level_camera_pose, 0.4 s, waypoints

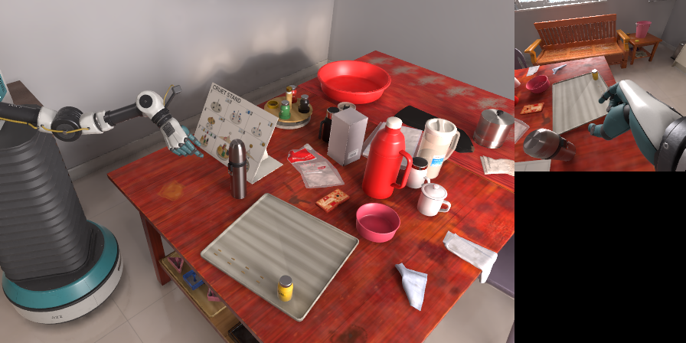R -198 806 1088, 62 77 16, 24 1 -97, 31, tips 15 15 125, 16 79 126, 6 43 74, -10 40 66, -21 39 60. Base. Camera 1124, 0 64 77, 100 0 0
R450702522562577516524501403031t500500500i500500500m500500500r500500500l500500500 B500500500

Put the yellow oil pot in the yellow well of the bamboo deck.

R450701522562576516524500403032t500499500i500501500r500500499 B484484500
